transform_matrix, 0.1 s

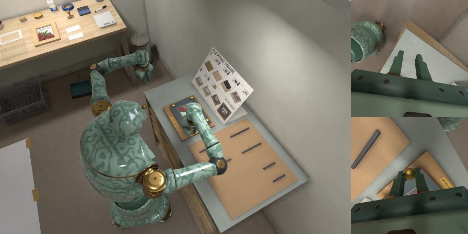R 457 -73 84, -2 0 -100, -76 65 2, 24. L 452 394 125, 1 -1 -100, 98 18 1, 28. Base. Camera 24 -524 1201, 32 44 -84, 79 -61 -2
right matrix: -0.650 -0.759 -0.023 0.457 -0.759 0.651 0.001 -0.073 0.014 0.018 -1.000 0.084; gripper: 0.024
left matrix: -0.178 0.984 0.009 0.452 0.984 0.178 -0.008 0.394 -0.010 0.008 -1.000 0.125; gripper: 0.028
base: 0.000 0.000 0.000

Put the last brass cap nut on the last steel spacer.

right matrix: -0.226 -0.974 -0.023 0.462 -0.974 0.226 0.002 -0.057 0.003 0.023 -1.000 0.083; gripper: 0.000
left matrix: -0.178 0.984 0.009 0.452 0.984 0.178 -0.009 0.394 -0.010 0.007 -1.000 0.125
